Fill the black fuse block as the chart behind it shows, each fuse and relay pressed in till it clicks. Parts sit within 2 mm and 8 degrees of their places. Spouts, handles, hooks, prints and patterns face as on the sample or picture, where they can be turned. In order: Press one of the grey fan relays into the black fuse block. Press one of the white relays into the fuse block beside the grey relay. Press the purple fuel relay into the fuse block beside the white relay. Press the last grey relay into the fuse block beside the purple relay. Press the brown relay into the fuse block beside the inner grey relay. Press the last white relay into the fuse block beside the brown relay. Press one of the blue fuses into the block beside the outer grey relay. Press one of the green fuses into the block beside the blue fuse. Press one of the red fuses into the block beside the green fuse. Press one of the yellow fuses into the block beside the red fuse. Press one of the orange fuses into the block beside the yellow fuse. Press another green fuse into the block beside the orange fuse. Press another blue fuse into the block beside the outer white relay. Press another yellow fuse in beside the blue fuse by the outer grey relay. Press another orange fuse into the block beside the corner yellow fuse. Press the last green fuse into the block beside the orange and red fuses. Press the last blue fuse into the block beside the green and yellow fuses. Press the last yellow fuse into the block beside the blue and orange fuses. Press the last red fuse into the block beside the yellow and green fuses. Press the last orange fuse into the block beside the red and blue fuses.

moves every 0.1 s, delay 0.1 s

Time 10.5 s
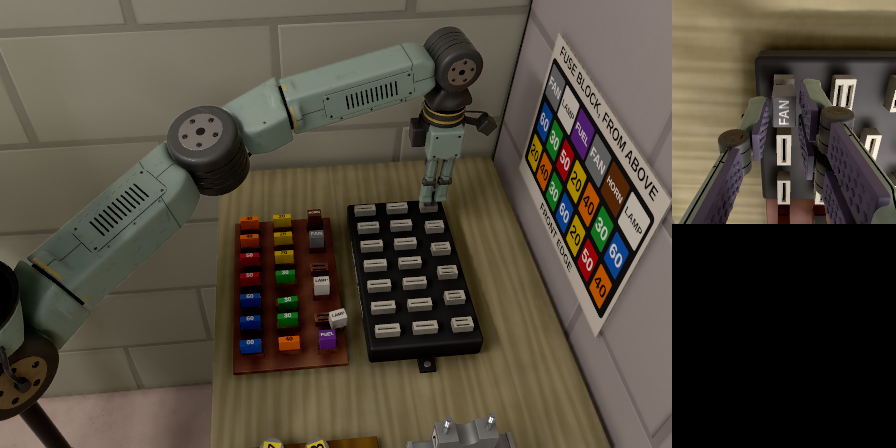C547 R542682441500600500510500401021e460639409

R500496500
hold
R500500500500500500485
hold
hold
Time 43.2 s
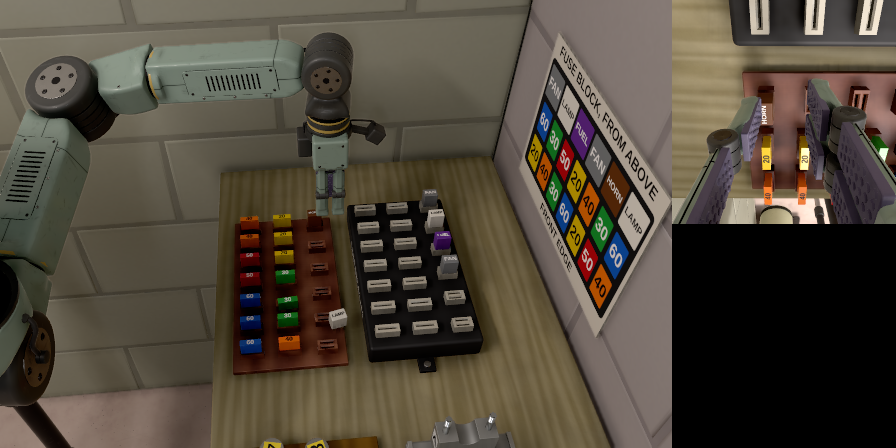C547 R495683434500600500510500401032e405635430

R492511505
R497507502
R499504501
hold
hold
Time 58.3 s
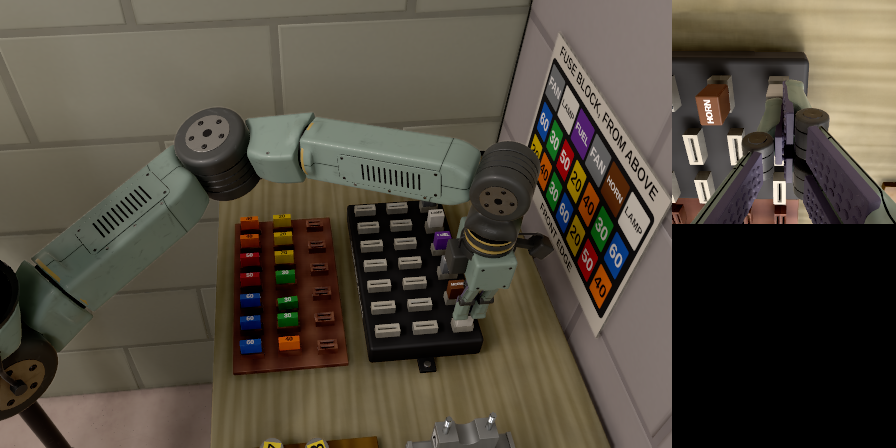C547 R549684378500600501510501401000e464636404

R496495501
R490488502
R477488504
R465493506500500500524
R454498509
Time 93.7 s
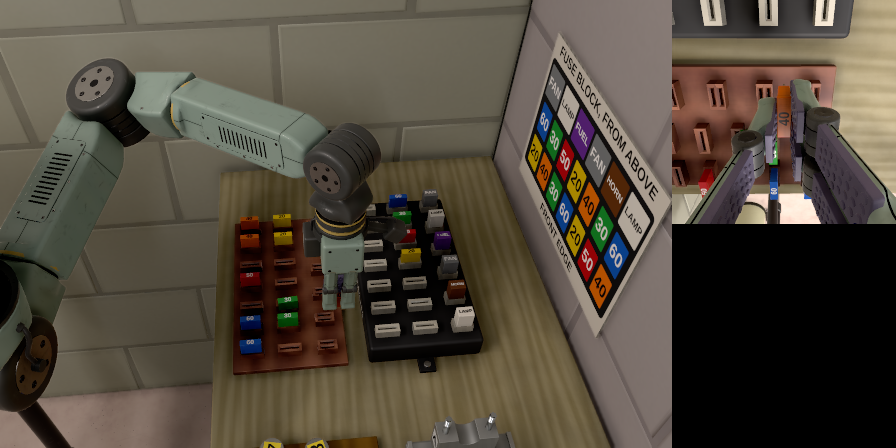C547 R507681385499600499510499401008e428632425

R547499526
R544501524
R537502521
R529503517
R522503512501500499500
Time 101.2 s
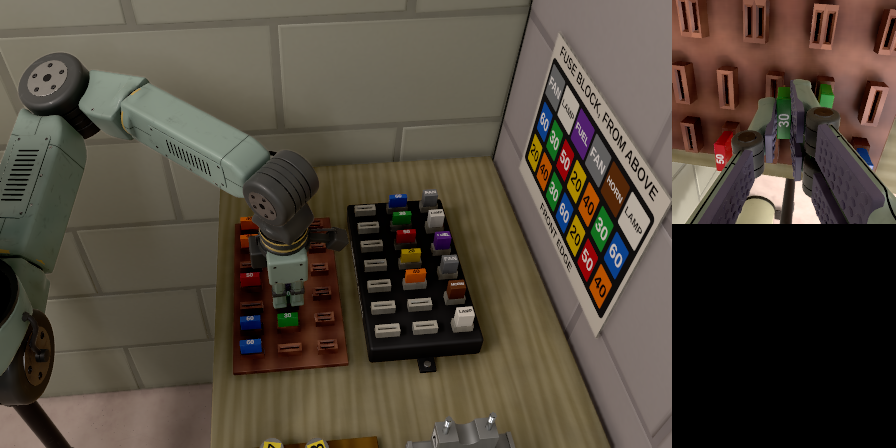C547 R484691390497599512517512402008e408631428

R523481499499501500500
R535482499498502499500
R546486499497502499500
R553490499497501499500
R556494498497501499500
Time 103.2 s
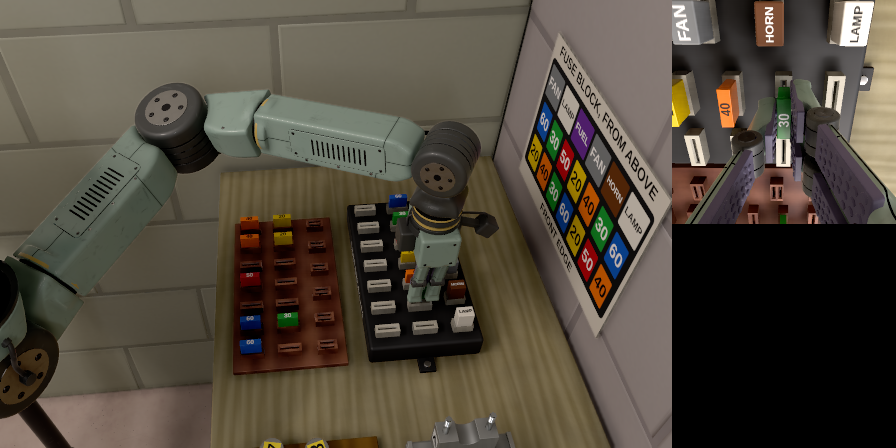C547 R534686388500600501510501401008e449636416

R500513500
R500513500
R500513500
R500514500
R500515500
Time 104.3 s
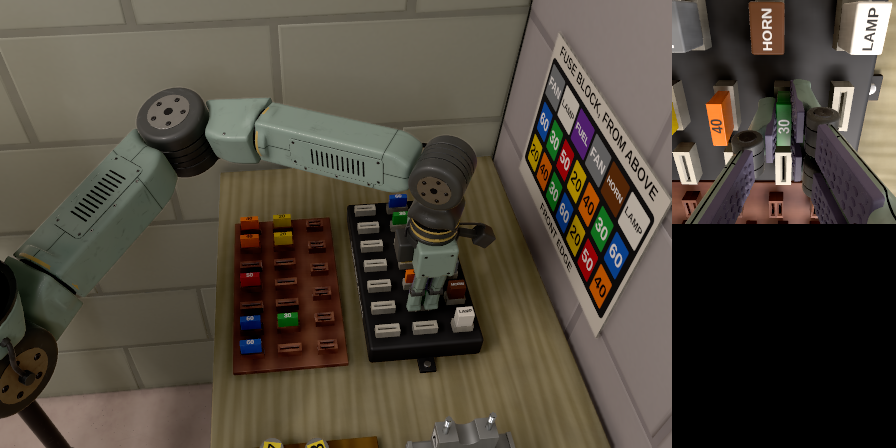C547 R534690388500600500511500401008e449638417

R499499500
hold
hold
R499498500500500500516
hold
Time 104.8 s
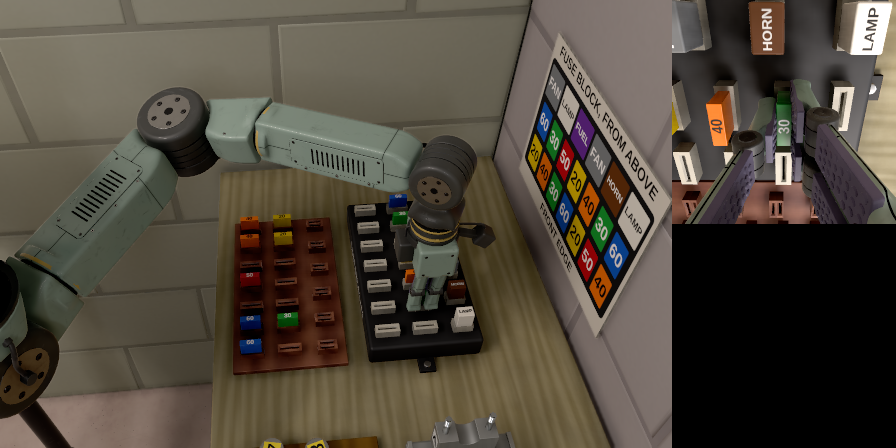C547 R533690388500600500510500401009e448638417

hold
hold
hold
hold
R500495500
R500486500
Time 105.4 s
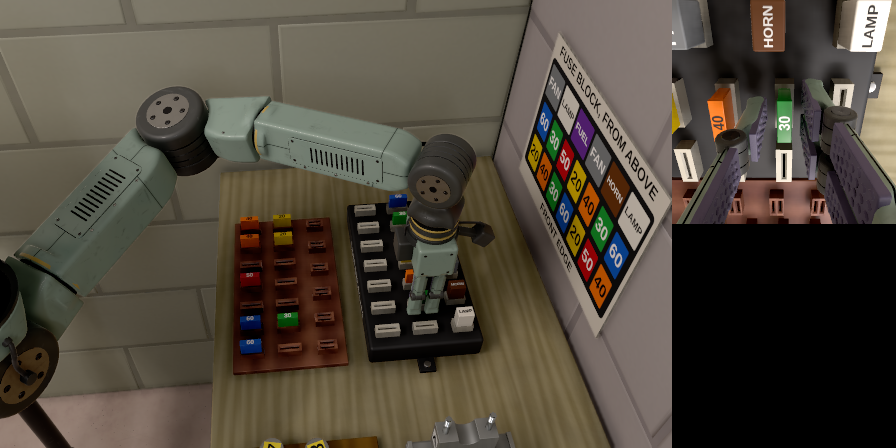C547 R533690388500600500510500401024e448637417

R497475499
R491466497
R477471494e484489505
R459485489e471493513
R447496486
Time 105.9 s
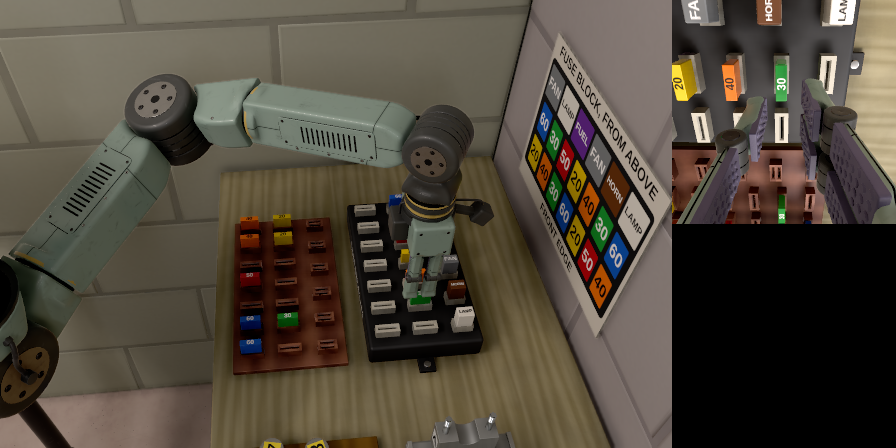C547 R527677386500600500510500401024e441631419

R444500484
R442503484499500501500
R443505485
R444507485
R443510484
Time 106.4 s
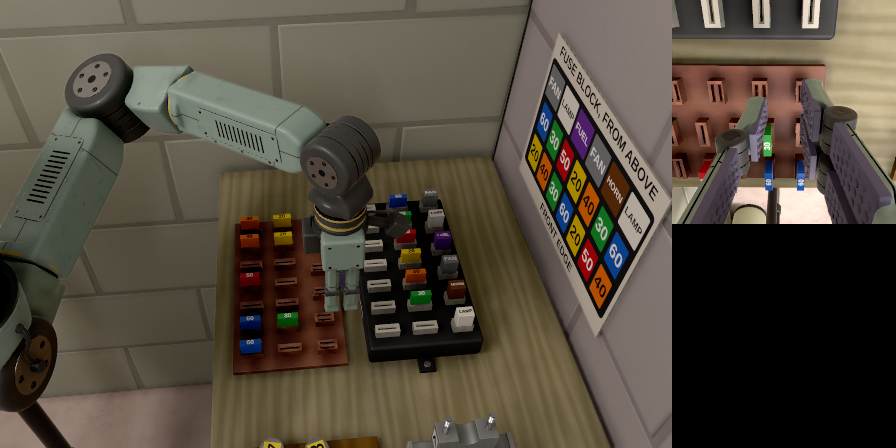C547 R497678379501600501510500401024e418630426

R448512485
R453516487
R463517490
R476517493
R486514495
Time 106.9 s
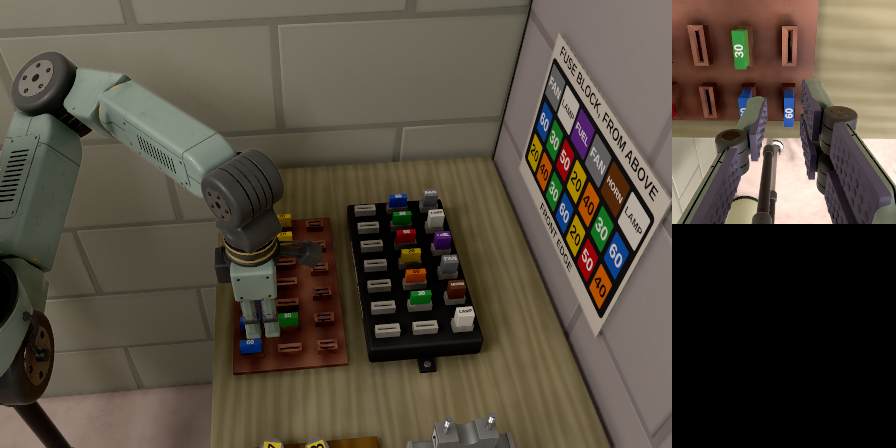C547 R473685372501600500510500401024e403633429

R494510498
R498506500
hold
hold
hold
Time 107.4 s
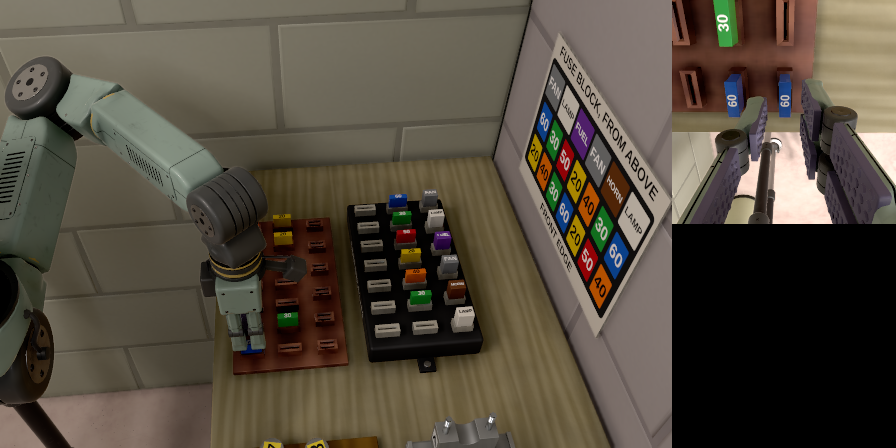C547 R471689371500600500510500401024e402634430

R500513500
R500524499500500500476
R500521499
R501508500
R500502500
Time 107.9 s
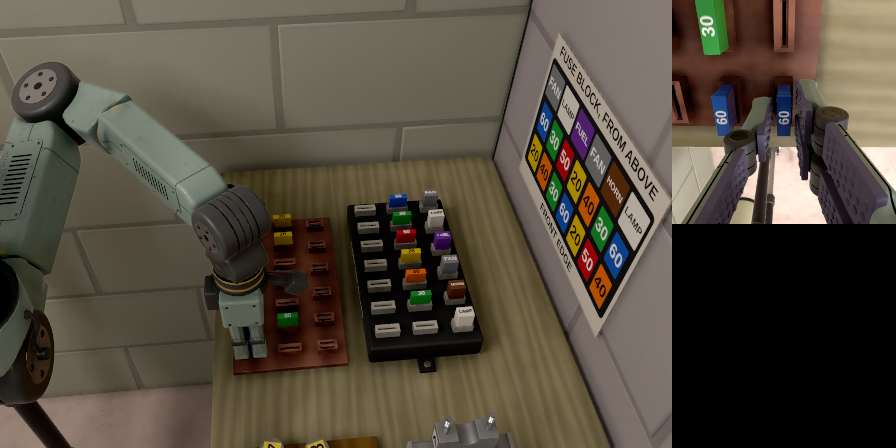C547 R471696371500600500510500401009e403637430

hold
hold
hold
hold
R500499500
R500491500
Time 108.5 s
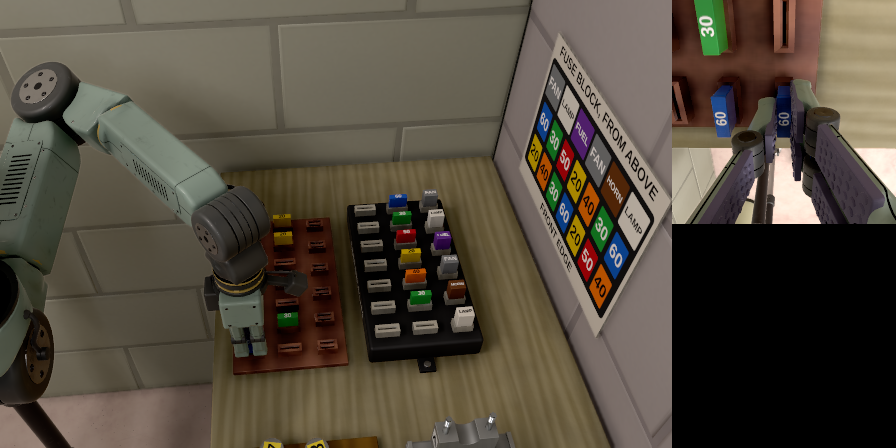C547 R471695371500600500510500401008e403637430

R502483500
R511477502
R522475503
R536480504
R546485505
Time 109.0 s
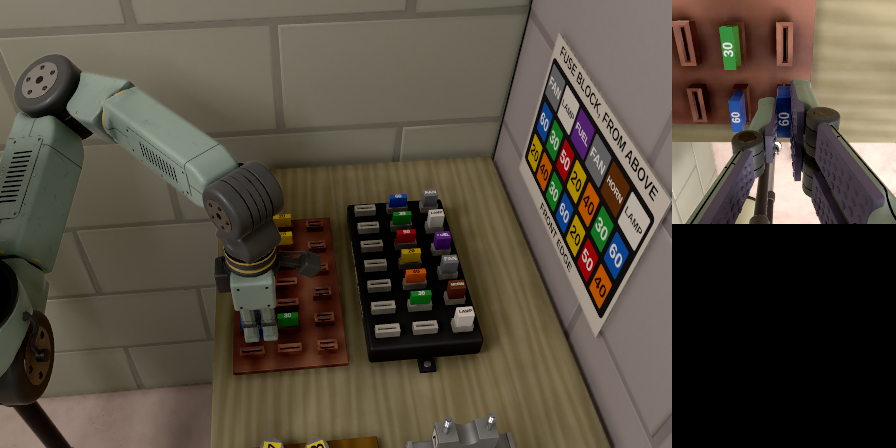C547 R479685372500600500510500401008e409632428

R552489505e544497492
R552493506
R552496506
R553497506
R553498506
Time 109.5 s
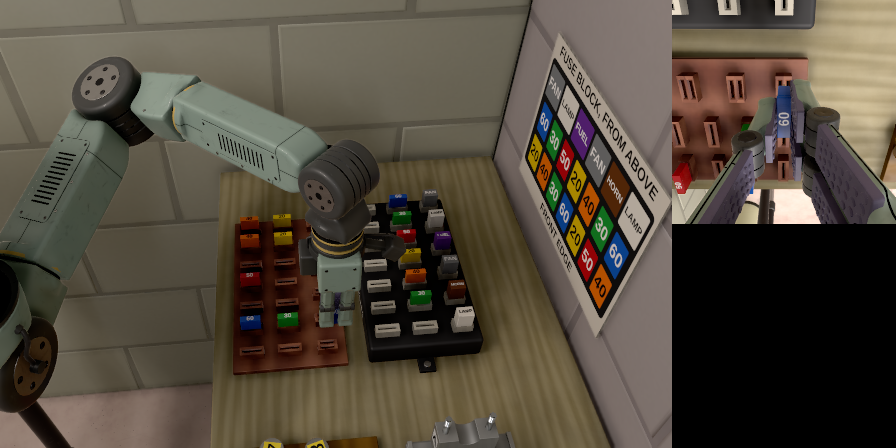C547 R507681375499600499510500401008e432631423

R551500506
R548502505
R542503505
R533503504
R524503503
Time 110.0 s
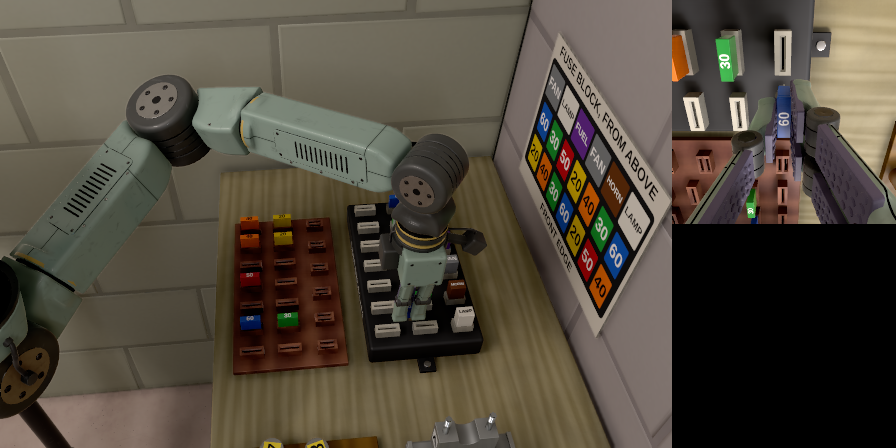C547 R531682377499600500510500401008e449632414

R515503502
R508502501
hold
hold
hold
hold
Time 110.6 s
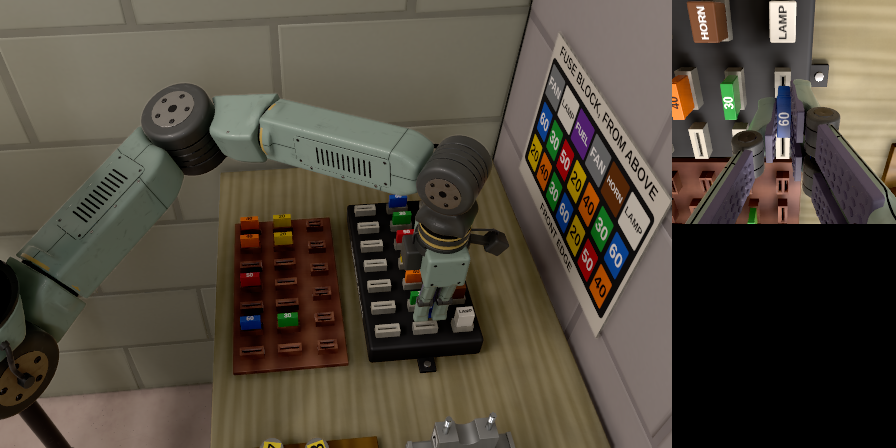C547 R534682378500600500510500401008e452633413

R500507500
R501513500
R501516501
R500514500
R499512500
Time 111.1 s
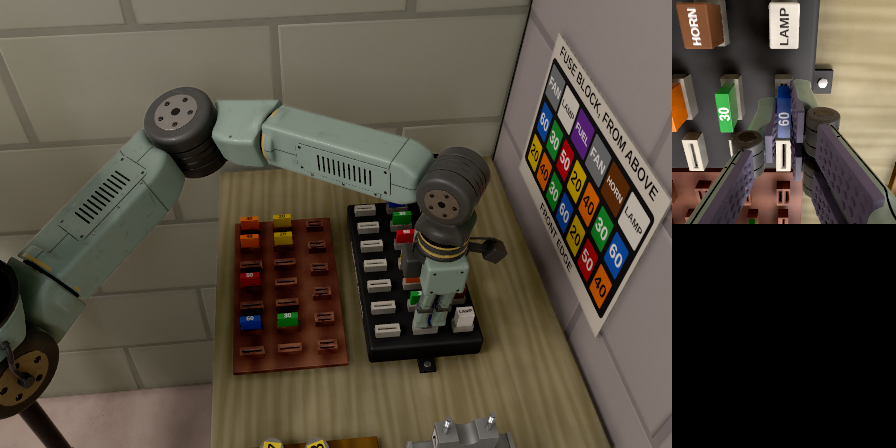C547 R535687378500600500510500401008e452635413

R500512500
R500513500
R501513500
R501515500
R501513500
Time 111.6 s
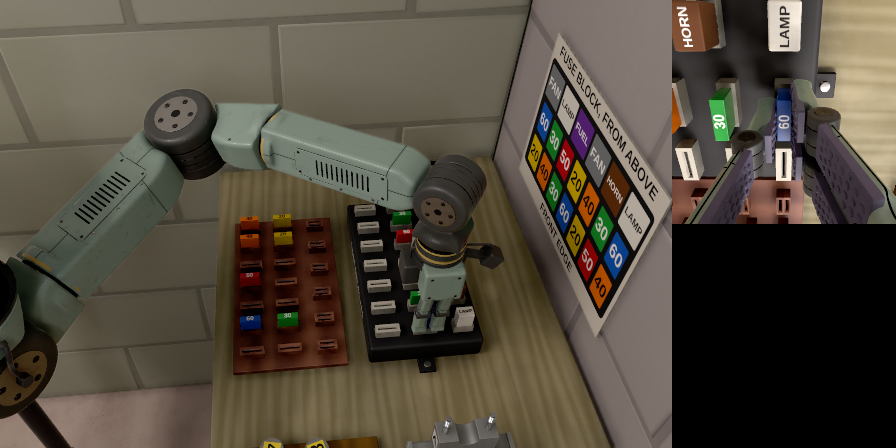C547 R535690378500600500510500401008e452637414

hold
hold
R500504500
R499499500
R499498499
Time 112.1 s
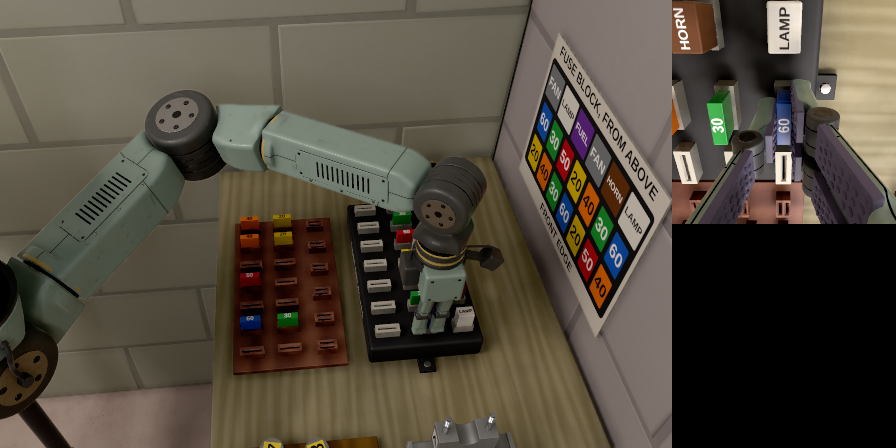C547 R535690378500600500510500401008e452637414

hold
hold
R499498499500500501516
hold
hold
hold
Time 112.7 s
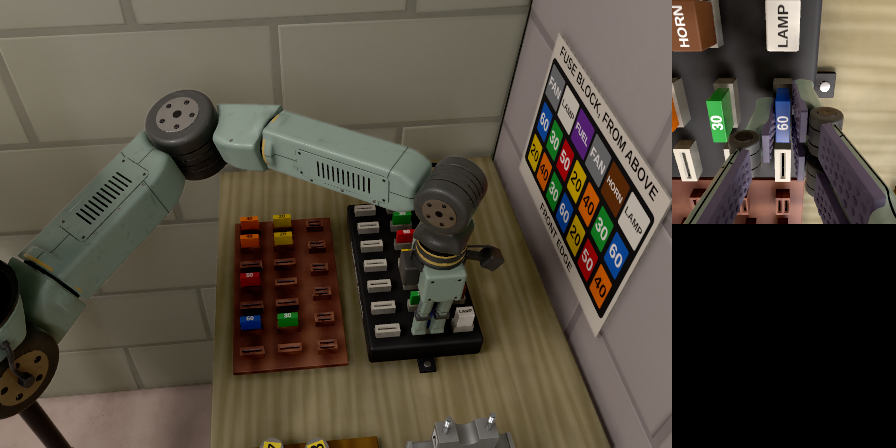C547 R534690378500600500510500401018e452636414

hold
hold
R500495501
R500487501
R498476502
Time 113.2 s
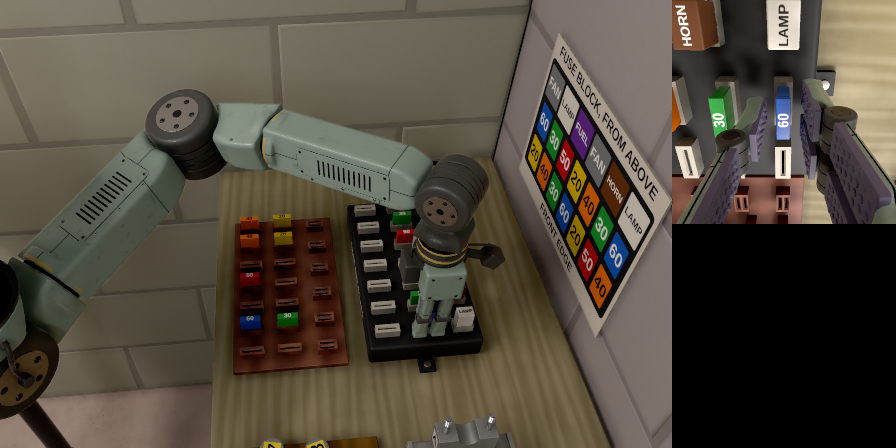C547 R534687378499600500511500401024e452635413

R494467505
R484470514
R470484525
R461496533
R458500535
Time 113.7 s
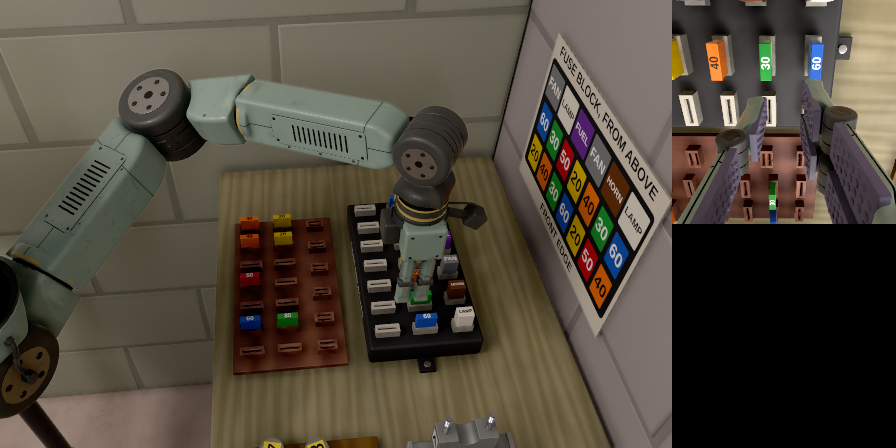C547 R523676387500600500510500401024e440630419

R457501535
R458502534
R458504535
R458505535
R459507535
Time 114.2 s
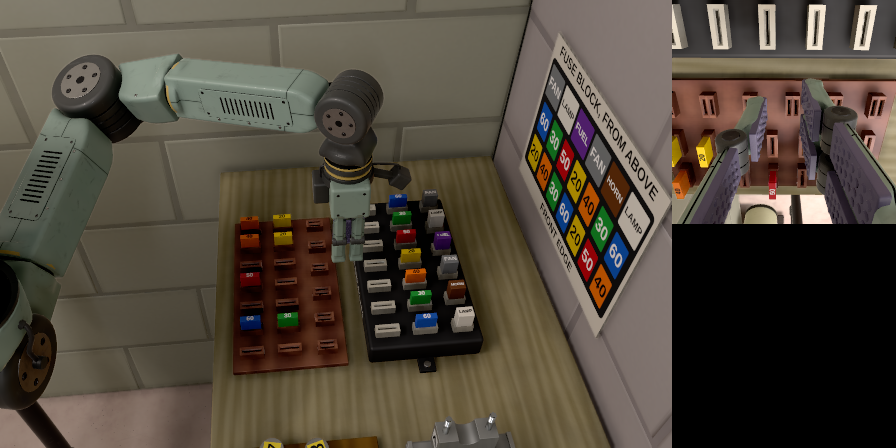C547 R501678406500600500511500401024e414632428

R459510534
R461513533e458515506
R467514528
R474516522
R482515514
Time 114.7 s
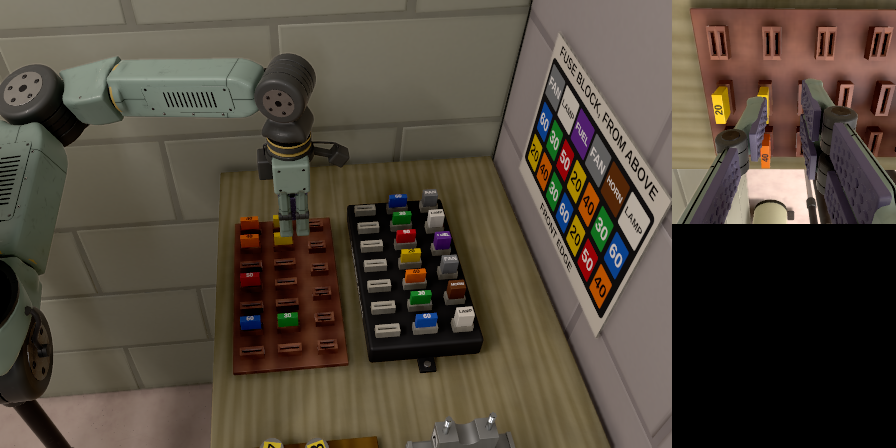C547 R482684422500600500511500401024e394639431

R489513508
R496509504
R499506502
hold
hold
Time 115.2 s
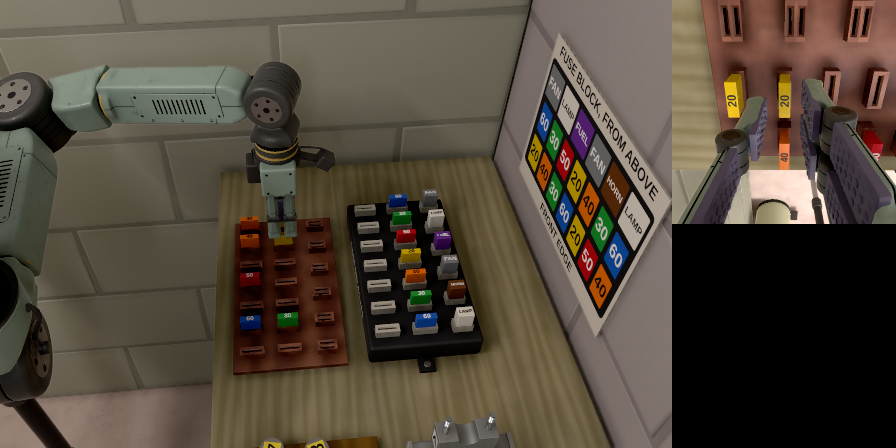C547 R479689424499600500510500401024e391641431

hold
R500512500
R500523499500500500476
R500521499
R501509500
hold
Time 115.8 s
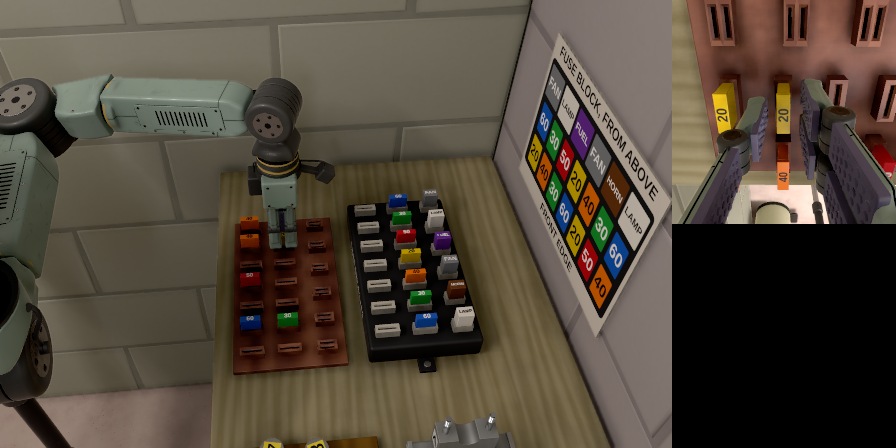C547 R480696424499600500511500401013e390645432

R500501500
hold
hold
hold
R500499500
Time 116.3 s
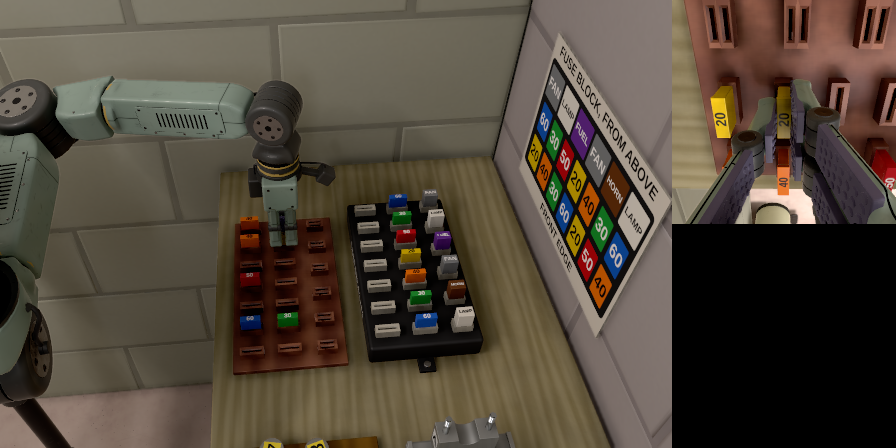C547 R480696424499600500511500401008e390645432

R500492500
R501483501
R507476503
R516473506
R528477511
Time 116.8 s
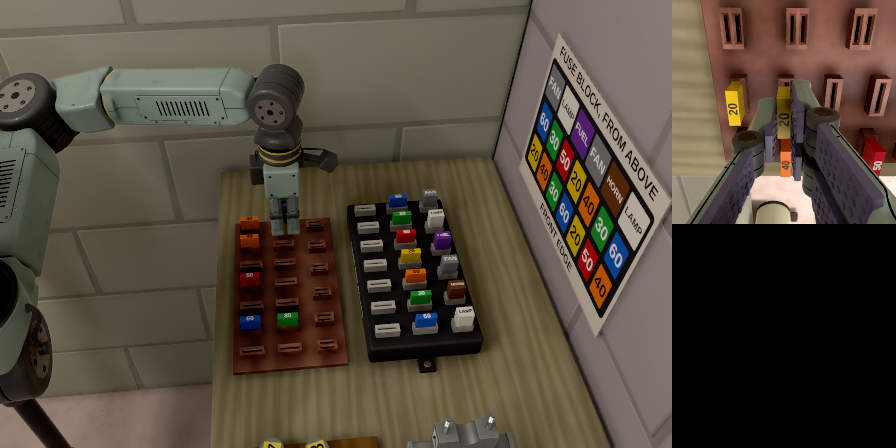C547 R483687425499600500511500401008e394640431

R538482516
R544489518
R545494518
R542498517
R537500516
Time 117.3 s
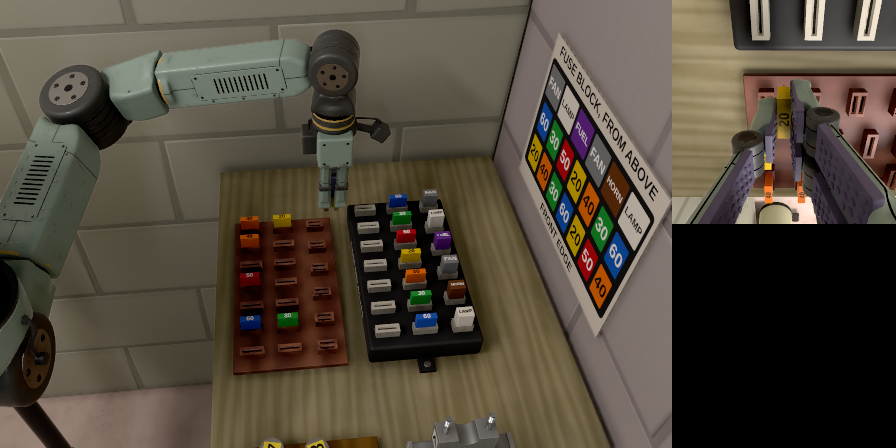C547 R504681434499600499510499401008e417638429

R528502512
R520503509
R512503505
R506503503
R502502501
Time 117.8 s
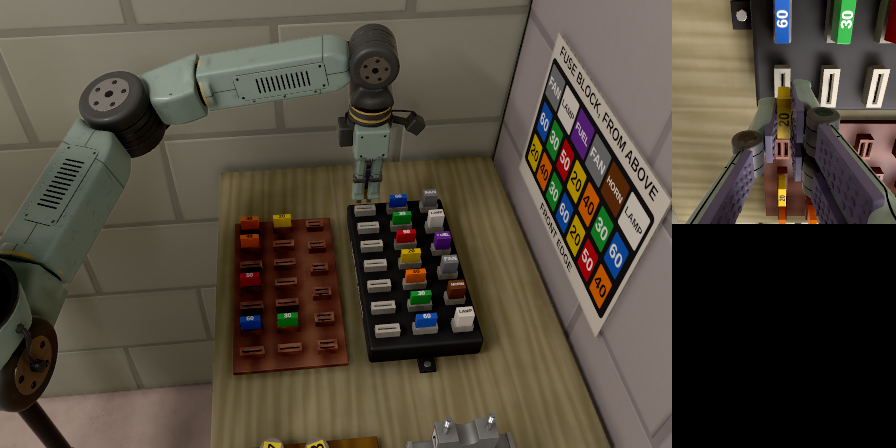C547 R514682438499600500510500401008e426638427

hold
R500500500
hold
R500501500
R500507500
R500513500
R500516500
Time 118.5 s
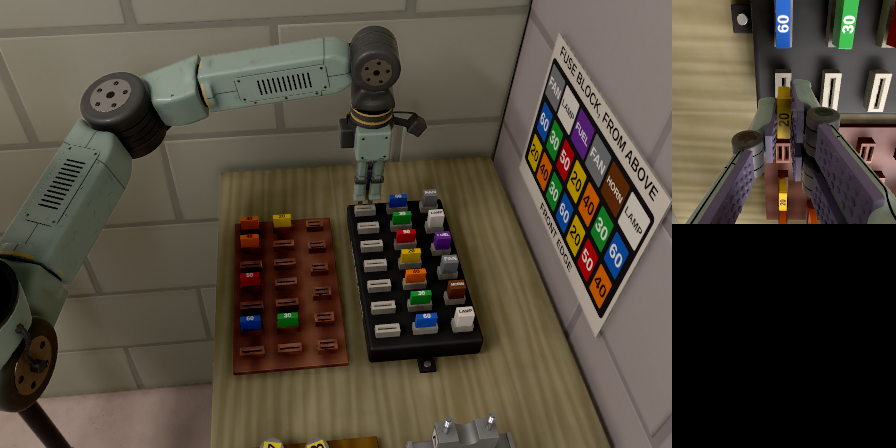C547 R514685438499600500510500401008e426640428

R500514500
R500513500
R500513500
R501513500
R501514500
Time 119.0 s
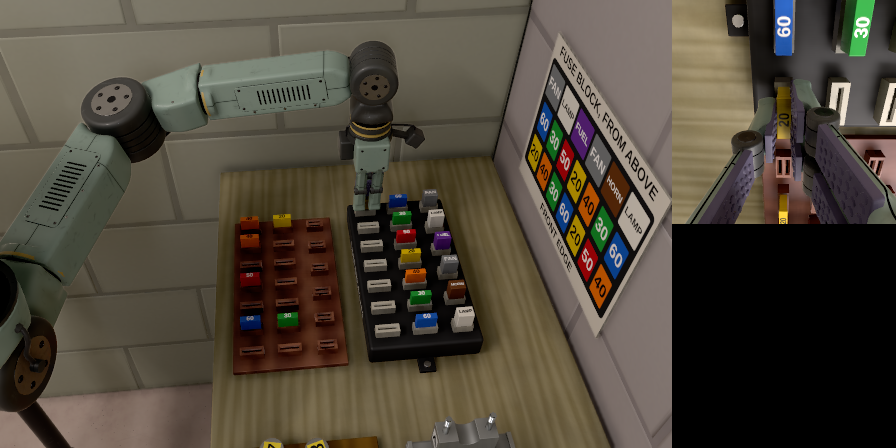C547 R514688438500600500511500401008e426642428

R501515500
R501513500
R500510500
hold
hold
